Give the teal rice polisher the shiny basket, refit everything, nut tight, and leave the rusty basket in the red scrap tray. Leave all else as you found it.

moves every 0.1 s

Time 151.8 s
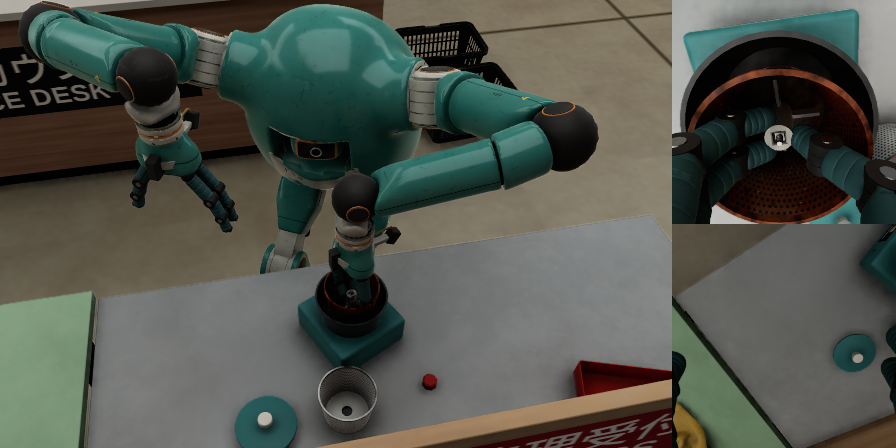C548 R443667407500600500597500474126t500425646i512574647m488574647e392626459 L509716403500600500544500410008t500512645i512487646m488488646e580638415

L500465500
L501460500
L507463500
L514470500
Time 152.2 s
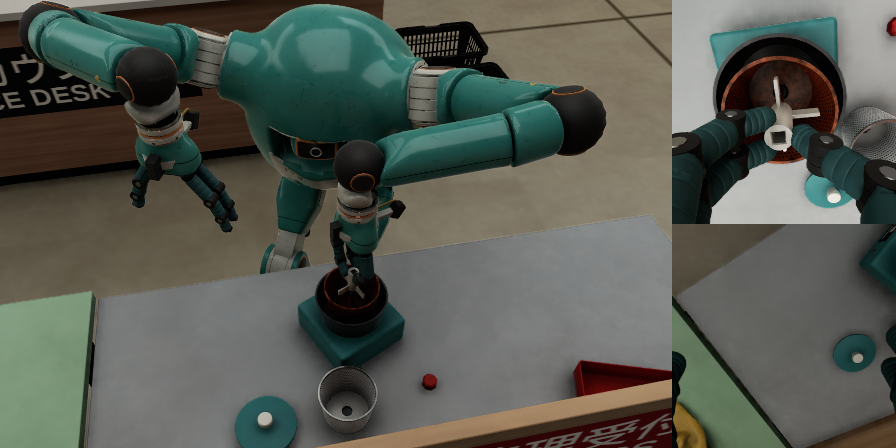C548 R443667407500600500597500474126t500425646i512574647m488574647e392626459 L510700403500600500544500410008t500512645i512487646m488488646e583634419

L526482499
L537493498
L543501498
L544507498
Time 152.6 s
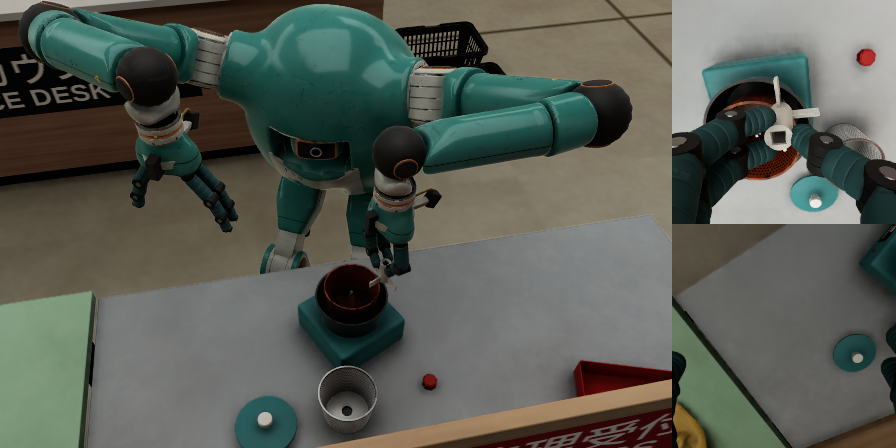C548 R444667407500600500597500474126t500425646i512574647m488574647e392626459 L525696402499600500544500410008t500512645i512487646m488488646e596637426

L539519498
L533531498
L529539498
L526542499500500499500
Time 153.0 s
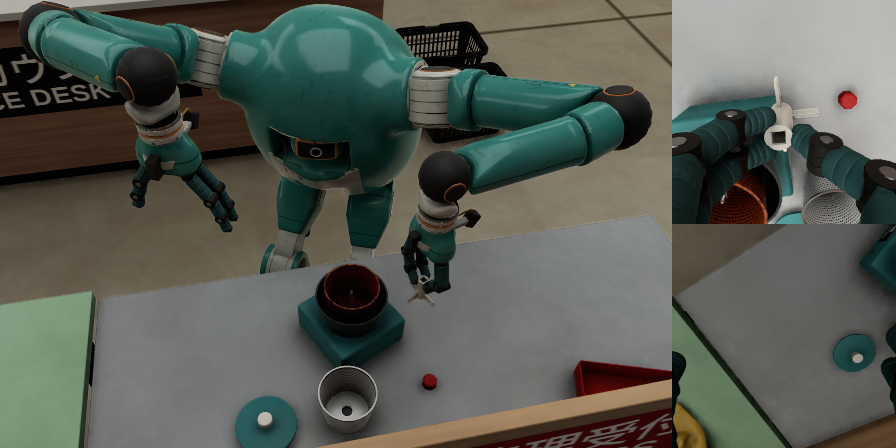C548 R443667407500600500597500474126t500425646i512574647m488574647e392626459 L540708402500600500544500410008t500512645i512487646m488488646e608646434

L525542499
L524542499
L519538499
L512534499
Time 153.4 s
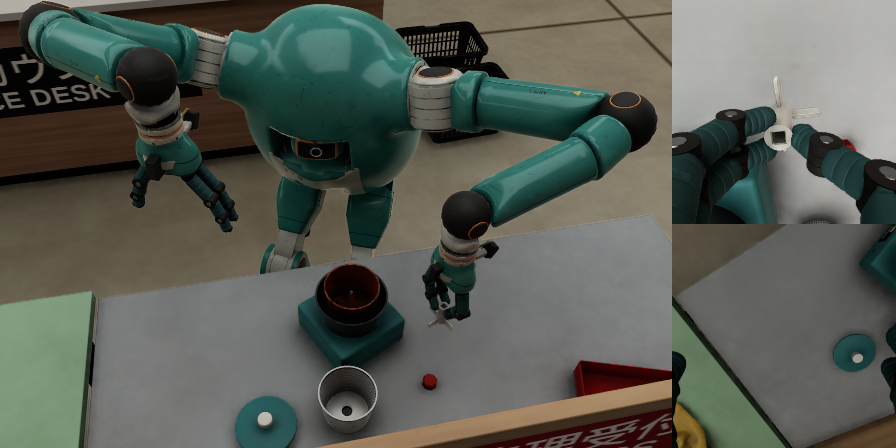C548 R444667407500600500597500474126t500425646i512574647m488574647e392626459 L550726402500600500544500410008t500512645i512487646m488488646e613651438

L506527499
L503521500
L501514500
L500509500
